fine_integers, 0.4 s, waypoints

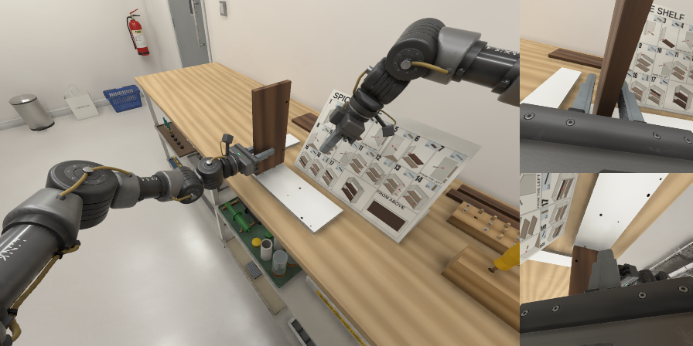R 610 -240 194, 14 40 -91, -94 34 0, 0. L 726 -92 120, 52 -86 -1, -86 -52 -1, 32. Base. Head -6 42. Camera 134 -10 548, 74 -8 -67, -10 -99 0
60955,-24049,19416,-15860,22625,3559,0,72582,-9249,11983,16021,-9119,15948,3187,0,0,0,-1019,7318

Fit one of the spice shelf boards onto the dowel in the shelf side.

60940,-23974,19435,-15864,22630,3544,46,68939,-3048,11987,15999,-9119,15937,3187,5,0,4,-1016,7318
